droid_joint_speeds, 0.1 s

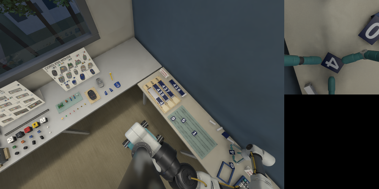R joints 72 68 -105 72 93 -57 -127, 495 -635 -8, 1 0 -100, -65 76 -1, 46, tips 0 -29 168, 26 15 168, -26 15 168. Torso joints 453. Base. Camera 19 26 1144, 26 26 -93, 69 -72 -1

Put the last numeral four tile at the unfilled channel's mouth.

[0.07, -0.10, -0.26, -0.11, 0.13, 0.17, -0.03, 0.74, 0.000, 0.000, 0.000, 0.000, 0.000, 0.000, 0.000, 0.000, 0.000, 0.006, 0.000, 0.000, 0.00]
